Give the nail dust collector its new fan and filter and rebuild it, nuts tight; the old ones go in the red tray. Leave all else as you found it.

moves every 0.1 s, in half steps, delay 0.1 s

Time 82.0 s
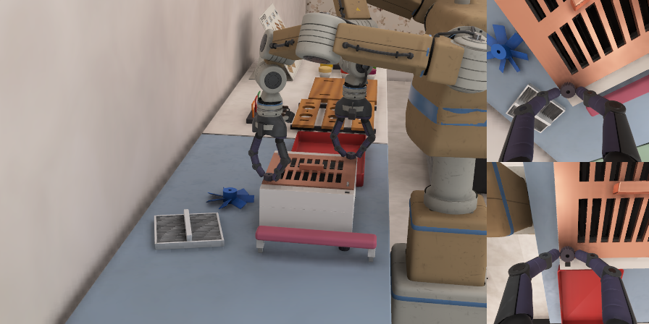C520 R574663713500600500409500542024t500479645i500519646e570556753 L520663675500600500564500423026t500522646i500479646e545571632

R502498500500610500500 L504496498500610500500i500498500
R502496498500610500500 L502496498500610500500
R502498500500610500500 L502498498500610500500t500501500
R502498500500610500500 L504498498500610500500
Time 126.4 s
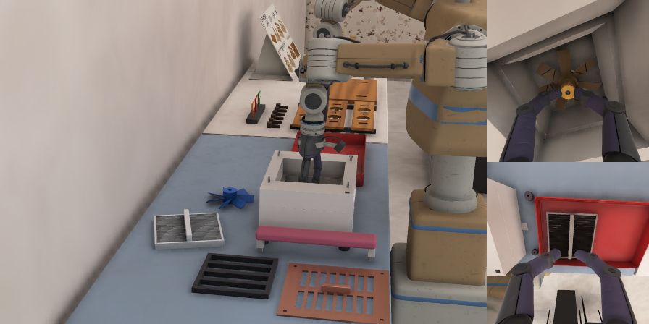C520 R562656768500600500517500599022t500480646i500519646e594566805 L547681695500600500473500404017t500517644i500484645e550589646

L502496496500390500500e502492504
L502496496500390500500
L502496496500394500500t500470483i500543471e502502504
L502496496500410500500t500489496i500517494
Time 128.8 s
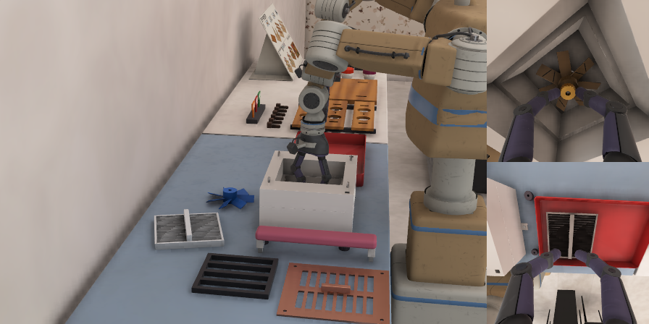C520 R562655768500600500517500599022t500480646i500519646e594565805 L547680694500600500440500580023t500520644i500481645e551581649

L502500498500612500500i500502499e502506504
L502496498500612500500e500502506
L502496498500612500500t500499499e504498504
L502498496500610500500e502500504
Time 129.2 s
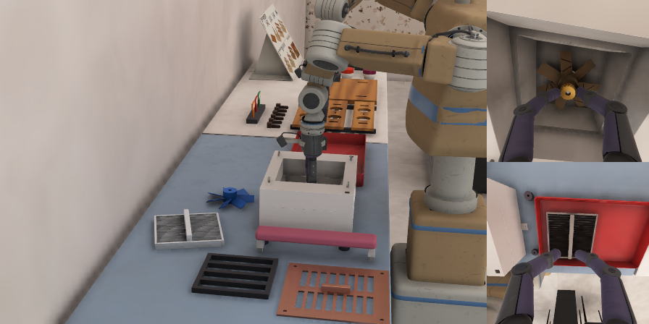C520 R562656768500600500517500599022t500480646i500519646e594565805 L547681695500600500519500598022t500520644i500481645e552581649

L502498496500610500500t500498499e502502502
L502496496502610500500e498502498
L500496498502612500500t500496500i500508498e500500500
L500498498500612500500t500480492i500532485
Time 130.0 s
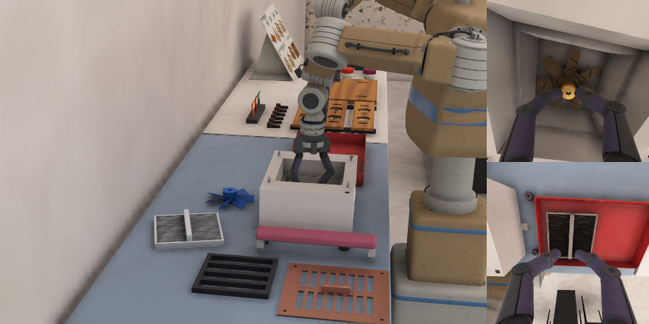C520 R562656768500600500517500599022t500480646i500519646e594565805 L547681695500600499600500504017t500518644i500485644e552580650

L502496496
hold
L502496498502492500500
L502496498500454500500
L502496498500412500500
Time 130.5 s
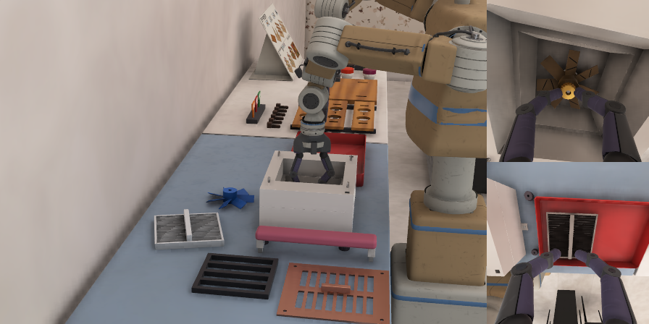C520 R562656768500600500517500599022t500480646i500519646e594565805 L547681695500600500599500511017t500518644i500484644e552581649

L502496498500392500500
L502496498500388500500
L502496498500388500500
L502496498500388502500
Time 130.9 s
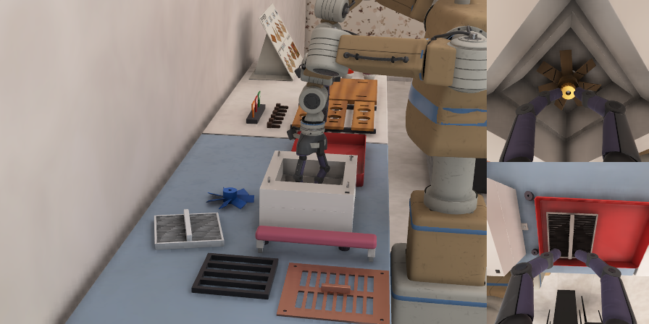C520 R562656768500600500517500599022t500480646i500519646e594565805 L547681695500600500562500579017t500518644i500484644e551586647

L500496498500390502500e502514498
L500496498500390500500e502504500
L500496498500390500500e502500500
L500496498500390500500e500500502
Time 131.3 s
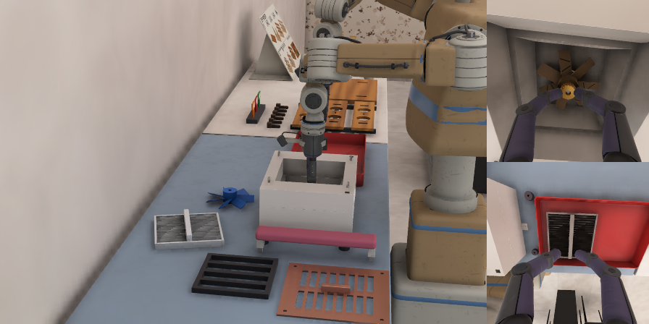C520 R562656768500600500517500599022t500480646i500519646e594565805 L547681695500600500483500599016t500517644i500484644e551588647

L500496496500388502500e500498502
L500496496500390502500
L500496496500388500500e502500500
L500496496500388500500e502492504
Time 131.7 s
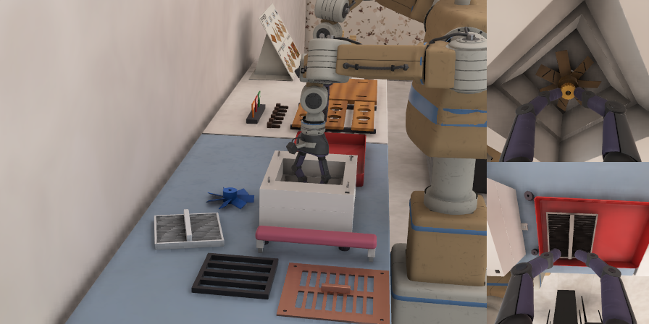C520 R562656768500600500517500599022t500480646i500519646e594565805 L547681695500600500415500552016t500517644i500484644e550589646

L500496496500392502500e502496502
L500496496500388502500e502498500
L500496496500390500500e502498502
L500496496500390500500e502500502
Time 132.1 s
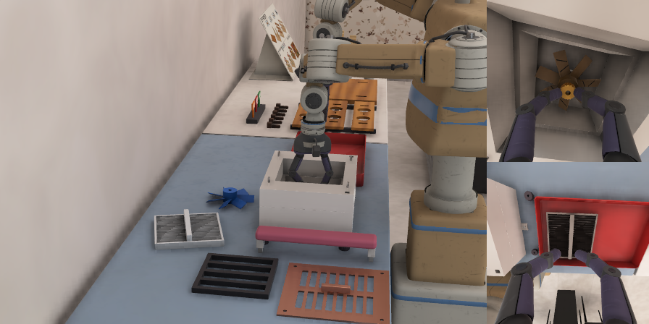C520 R562656768500600500517500599022t500480646i500519646e594565805 L547681695500600500404500472016t500517644i500484644e551588646

L500496496500390500500e500502502
L500496496500388500500e500498502
L500496496500390500500e500502502
L502496496500390502500e502500502
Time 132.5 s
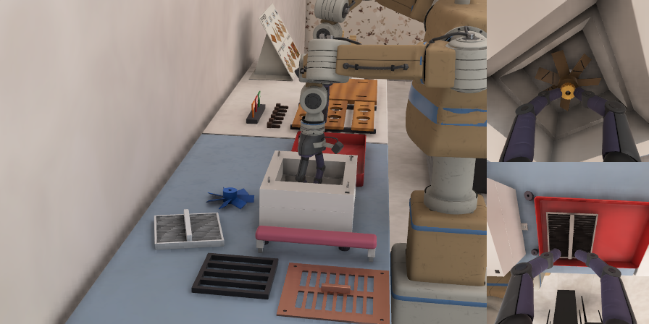C520 R562656768500600500517500599022t500480646i500519646e594566805 L547681695500600500456500410016t500517644i500484644e550589646

L502496496500388500500e502496504
L502496496500392500500
L502496496500388500500e502500504
L502496496500392500500t500470483i500543471e502492506
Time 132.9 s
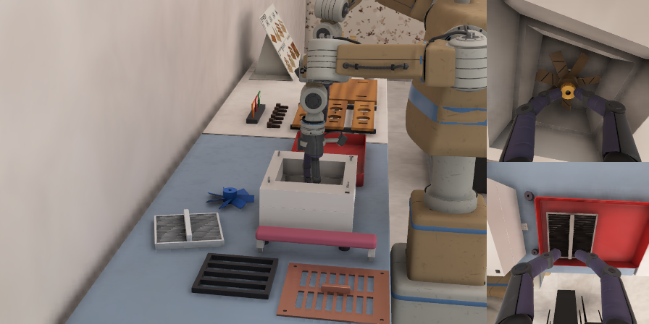C520 R562656768500600500517500599022t500480646i500519646e594565805 L547681695500600500537500407016t500517644i500484644e550589646

L502496496500412500500t500489496i500517494
L502496496500442500500t500501500i500499500
L502496496500490500500t500502500i500498500
L502498496500538500500
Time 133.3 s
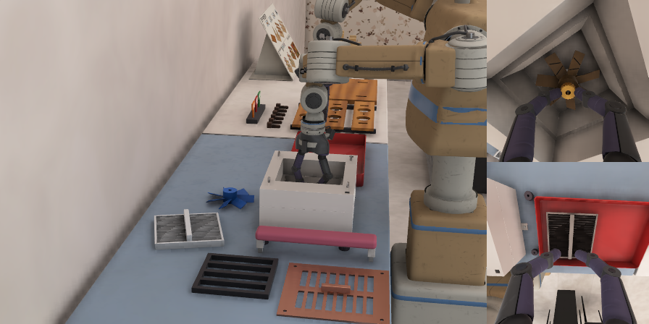C520 R562656768500600500517500599022t500480646i500519646e594565805 L547680695500600500580500440020t500519644i500482645e550589646

L502498498500576500500e504478510
L502498498500600500500
L502496498500610500500i500502500
L502496498500610500500
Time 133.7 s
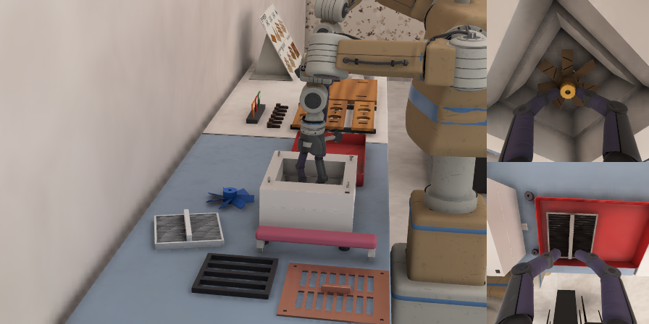C520 R562656768500600500517500599022t500480646i500519646e594565805 L547680695500600500533500406023t500520644i500481645e551584647

L502498498500612500500
L502498496500610500500i500503499
L502496496500610500500e502492506
L502496496500612500500e498506502
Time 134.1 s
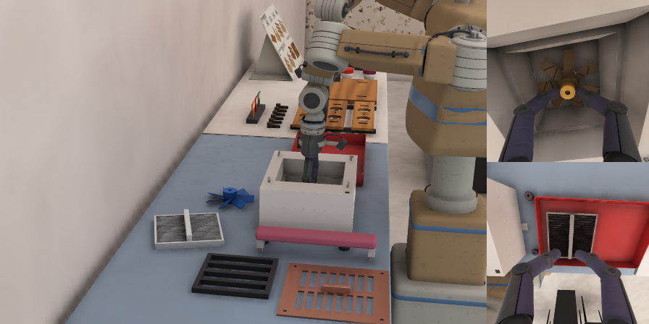C520 R562656768500600500517500599022t500480646i500519646e594565805 L547680695500600500451500413023t500520644i500480645e551581649

L502498496500610500500i500503499
L502498496500610500500e502500504
L500496498500608500500i500504499e500506504
L500498498500610500500e500508504
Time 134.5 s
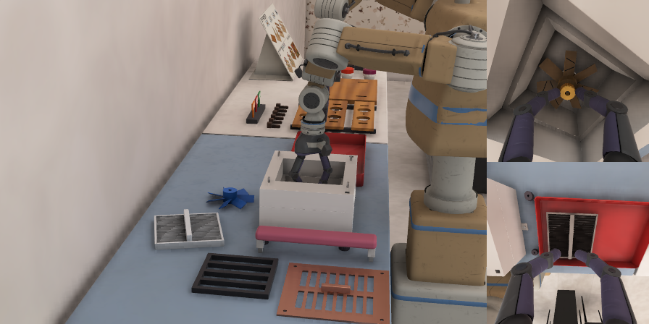C520 R562656768500600500517500599022t500480646i500519646e594565805 L547680695500600500403500478022t500520644i500481645e551581649

L502498496500612500500
L502496496500612500500e502498504
L500496498502612502500e498502500
L502498498502610500500i500504498e498506500
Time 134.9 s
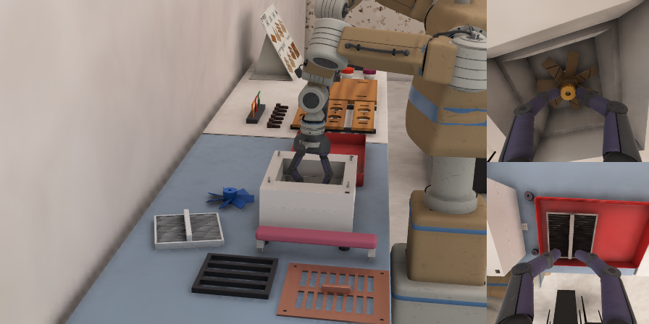C520 R562656768500600500517500599022t500480646i500519646e594565805 L547680695500600500418500557022t500520644i500481645e551581649

L502498498500612500500e502504504
L502498498500612500500e502506502
L502498498500612500500e502502504
L500496498500610500500e502504502
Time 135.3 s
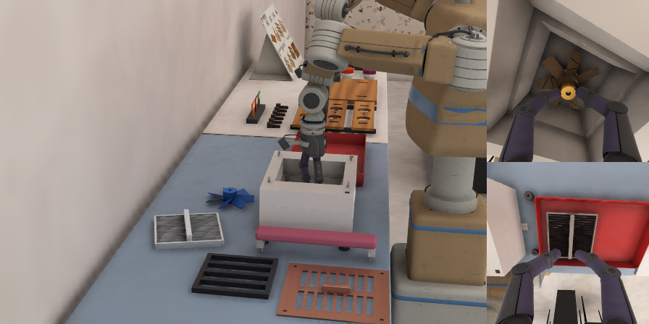C520 R562656768500600500517500599022t500480646i500519646e594565805 L547681694500600500488500599022t500521644i500482644e552581649

L502496498502612500500e498502500
L502498498502610500500t500498499e500498502
L504498496500610500500e502500504
L502496498500610500500t500496500i500508499
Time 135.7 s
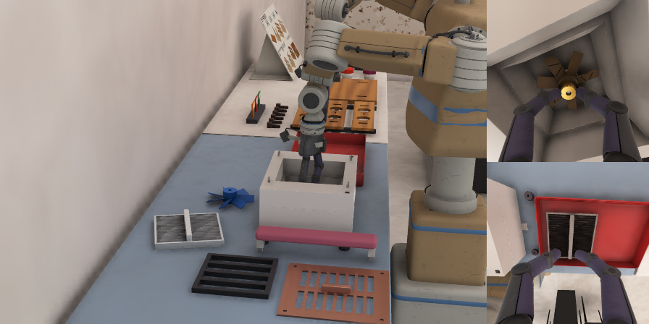C520 R562656768500600500517500599022t500480646i500519646e594565805 L547681695500600500566500575022t500521644i500482644e551581649

L502496498500612500500t500480492i500530486e504492508
L502496498500602500500t500466481i500547467e502500504
L502498498502564500500t500462475i500551457
Lt500461475i500551457
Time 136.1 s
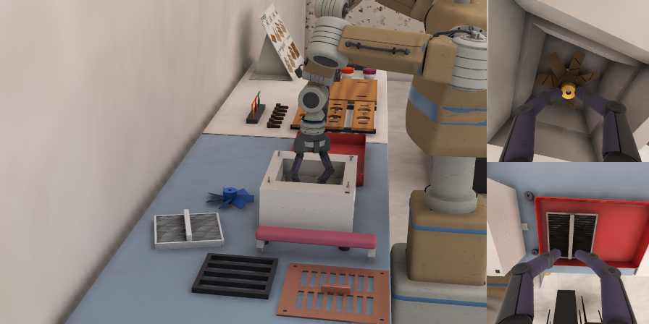C520 R562656768500600500517500599022t500480646i500519646e594566805 L547681695500600500600500508017t500518644i500484644e552579649

hold
Lt500463476
L504506496498492500500t500468479i500547460
L504504496498454500500
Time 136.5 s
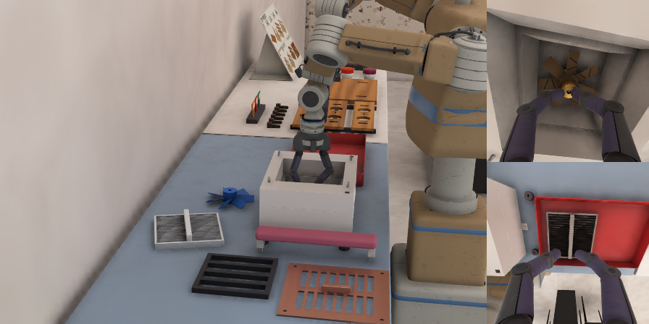C520 R562656768500600500517500599022t500480646i500519646e594566805 L546679695500600500600500504009t500513642i500487643e552579649

L504504496500412500500
L504504496500392500500
L504504496500386500500
L504506498500386500500
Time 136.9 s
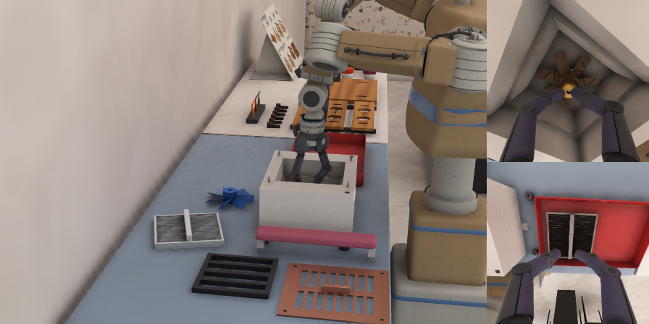C520 R562656768500600500517500599022t500480646i500519646e594566805 L546679694500600500578500563009t500513642i500487643e551584647

L504506498500388500500
L504506498500386500500e502520498
L502506500500384500500
L502504500500386500500e504508506
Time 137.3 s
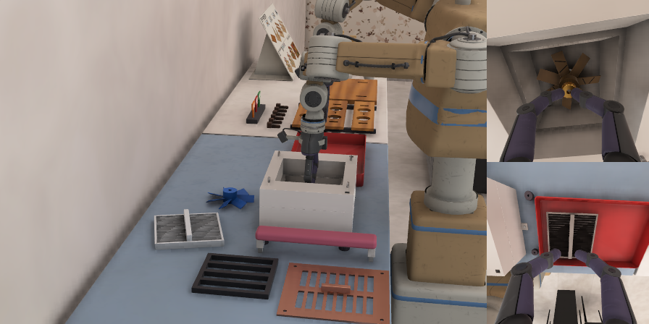C520 R562656768500600500517500599022t500480646i500519646e594565805 L547679694500600500505500600009t500513642i500487643e550588646

L502504500500388500500e504500504
L500506500500384500500e504500504
L500504500500386500500
L500504498500386500500e500510502
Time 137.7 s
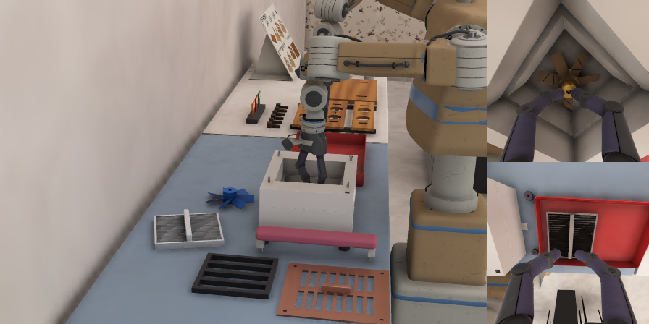C520 R562656768500600500517500599022t500480646i500519646e594565805 L547679694500600500429500571009t500513642i500487643e550588646

L498506498500386502500e502502502
L498504498500384502500e502504502
L498504498500384500500e502504502
L498506498500388500500e504500502
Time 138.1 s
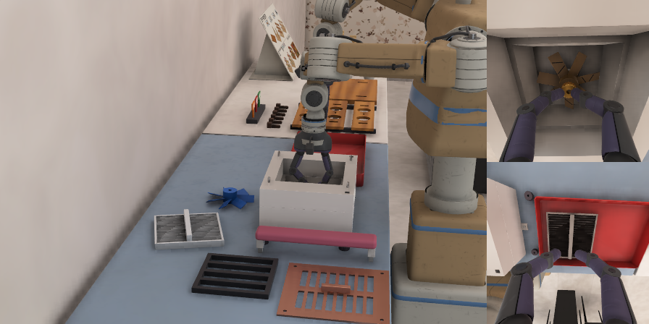C520 R562656768500600500517500599022t500480646i500519646e594565805 L547679695500600500400500495009t500513642i500487643e550588646

L498506496500386502500e502504502
L498506496500388502500e502504500
L498506496500386500500e502504500
L498506494500384500500e500508500
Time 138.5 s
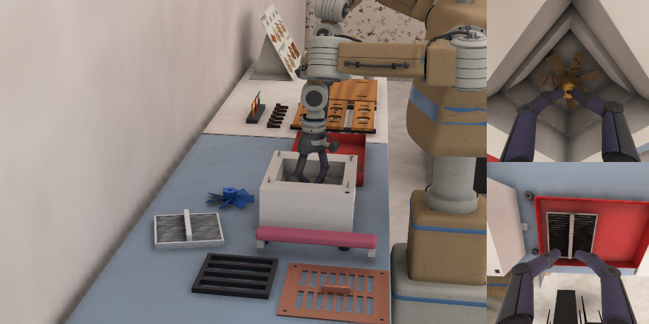C520 R562656768500600500517500599022t500480646i500519646e593565805 L547679695500600500437500423009t500513642i500487643e551587647

L498506494500386500500e500508500
L498506494500386500500e500506500
L500506494500386502500e502506500
L500506492500384502500e500510502
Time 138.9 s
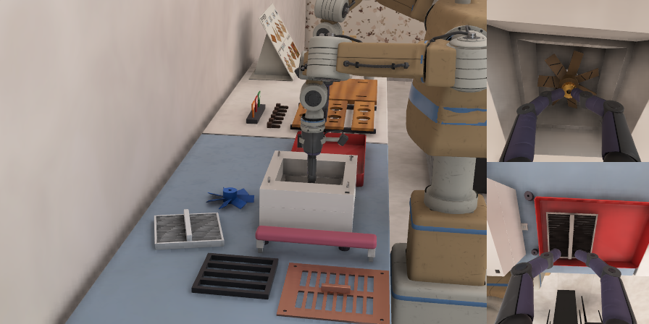C520 R562656768500600500517500599022t500480646i500519646e594565805 L547679695500600500515500401009t500513642i500487643e550588646

L500506492500390500500i500547461e500510500
L500506492500410500500t500477488i500538475e500512500
L502506494500436500500t500495499i500513495
L502506494500488500500t500509504i500492503
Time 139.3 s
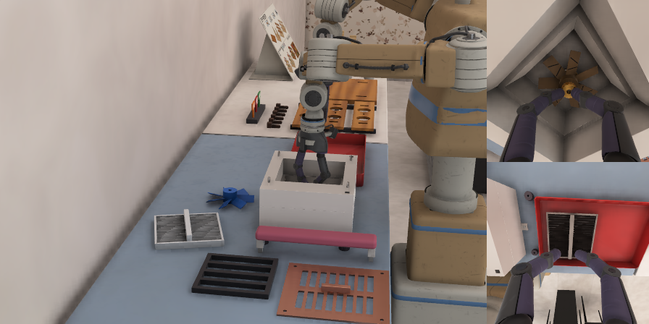C520 R562656768500600500517500599022t500480646i500519646e594565805 L547679695500600500576500436009t500513642i500487643e550589646

L502506494500538500500t500512504i500488503
L502506494500576500500t500514505i500486504
L502506494498598502500t500516505i500488503
L504506492500610502500t500517506i500497501e503476514
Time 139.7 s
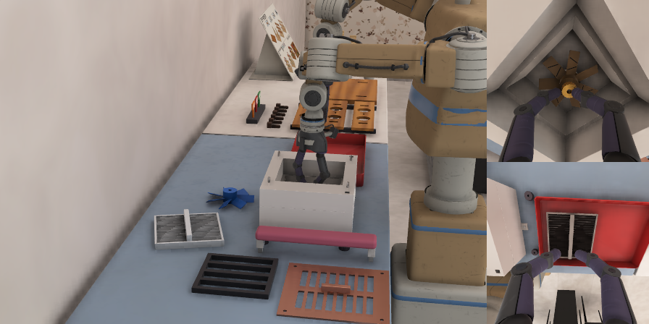C520 R562656768500600500517500599022t500480646i500519646e594565805 L547679695500600500550500414021t500515643i500477647e550586647

L502508490500612500500t500519505
L501508488500612500500t500520505i500503499
L501508488500610502500t500522505
L500508492500612500500t500517504e504498506
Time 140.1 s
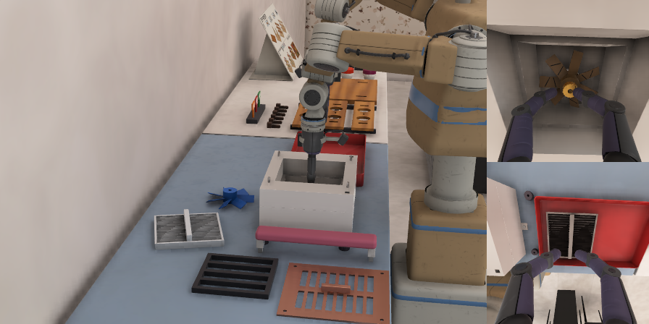C520 R562656768500600500517500599022t500480646i500519646e593565805 L547680695500600500470500405036t500528647i500476647e551581648

L502498498500614500500t500495500e504498506
L504496500500612500500t500489498e502502506
L502496498500612500500t500489498e502504502
L502498496500610500500e500502504
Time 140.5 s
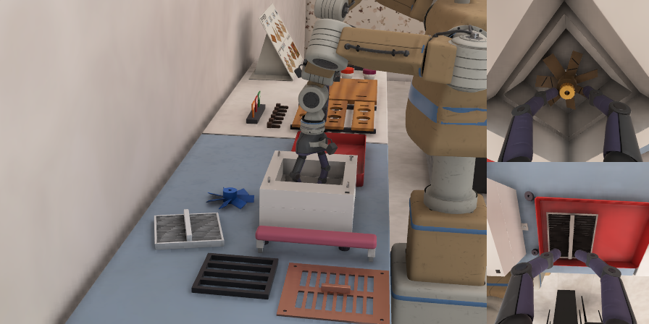C520 R562656768500600500517500599022t500480646i500519646e594565805 L547680695500600500409500460035t500528647i500476647e551581649

L502498496500610500500e504498504
L502498498500612500500e504502504
L500498498502612500500e498506500
L502498498502612500500e500504498
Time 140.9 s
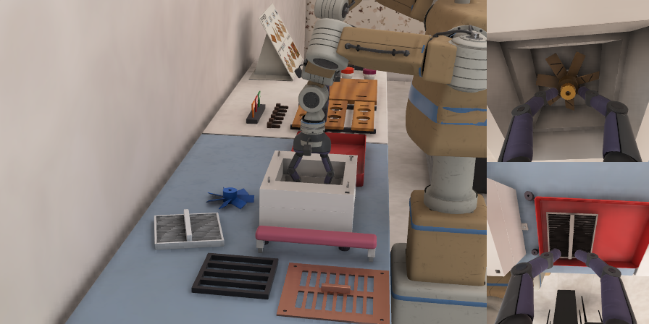C520 R562656768500600500517500599022t500480646i500519646e594565805 L547680695500600500408501540032t500525646i500476647e551581649

L502496496500612502500e500504502
L502498496500612502500e500502504
L502498498500610500500e502504502
L502496498500612500500e500502504
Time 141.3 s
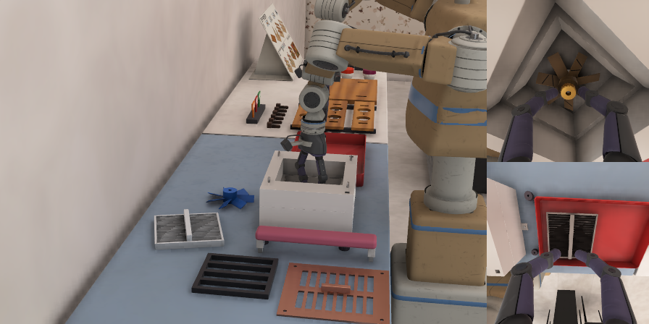C520 R562656768500600500517500599022t500480646i500519646e594565805 L547680694500600500469500595032t500525646i500477647e551581649

L502496498500612500500e502498504
L502498498500612500500e502500504
L502498498500612500500e500504502
L502498496500610500500e500502502
